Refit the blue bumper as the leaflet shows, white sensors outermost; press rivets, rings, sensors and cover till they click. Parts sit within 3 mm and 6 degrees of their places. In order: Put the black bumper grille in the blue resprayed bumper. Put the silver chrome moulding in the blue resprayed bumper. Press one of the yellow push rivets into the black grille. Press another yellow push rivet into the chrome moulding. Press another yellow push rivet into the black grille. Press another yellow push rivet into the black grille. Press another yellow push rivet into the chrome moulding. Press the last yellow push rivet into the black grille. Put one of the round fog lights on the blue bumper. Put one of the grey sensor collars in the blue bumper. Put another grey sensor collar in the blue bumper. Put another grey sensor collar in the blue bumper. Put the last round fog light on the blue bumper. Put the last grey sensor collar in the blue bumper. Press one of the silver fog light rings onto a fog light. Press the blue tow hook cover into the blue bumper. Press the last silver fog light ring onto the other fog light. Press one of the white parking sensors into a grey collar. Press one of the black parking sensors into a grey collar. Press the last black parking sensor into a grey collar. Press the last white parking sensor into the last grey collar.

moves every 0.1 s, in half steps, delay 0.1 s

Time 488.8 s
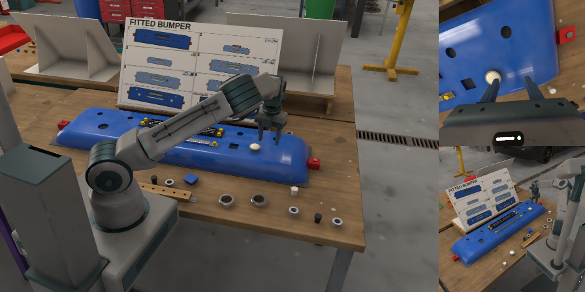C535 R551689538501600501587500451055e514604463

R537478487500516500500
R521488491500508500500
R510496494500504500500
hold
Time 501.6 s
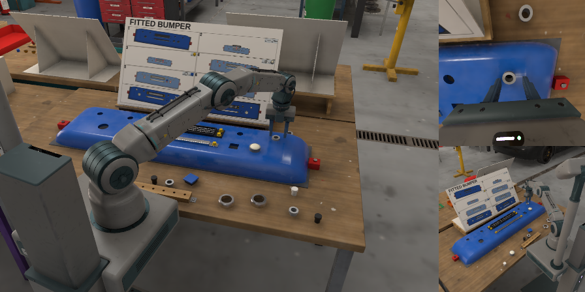C535 R562698560499600500598501481046e499619502

R505492496500464500500
R505494496500462500500
R504494498500462500500
R502494497500464500500
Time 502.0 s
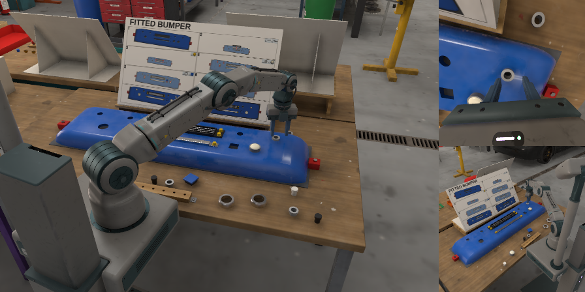C535 R563696559500600500600500508046e500618501

R504494498500464500500
R505492496500464500500
R505494496500464500500
R505494496500464500500
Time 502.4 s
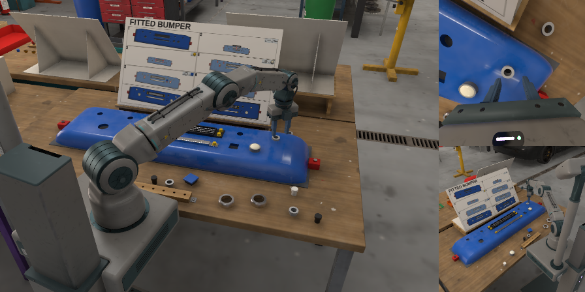C535 R563695559500600500595500531046e501618500

R504492498500462500500
R504492498500462500500
R504494498500464500500
R504494498500464500500
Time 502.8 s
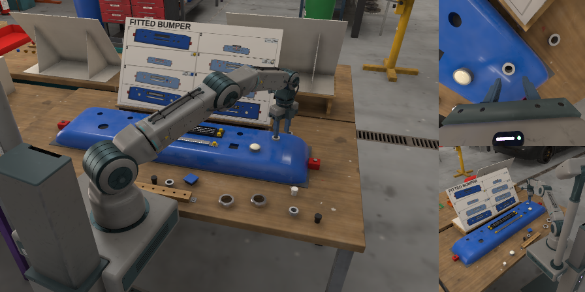C535 R564693558500600500581500558046e501618499

R505494496500464500500
R505494496500468500500
R504494498500472500500
R503496499500478500500
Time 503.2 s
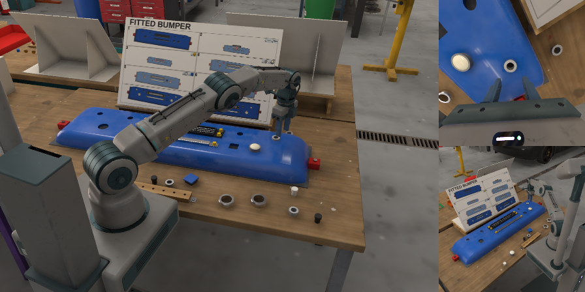C535 R565692557500600500564500576046e502618498

R501498498499486502500
hold
R500500500500498500500
hold
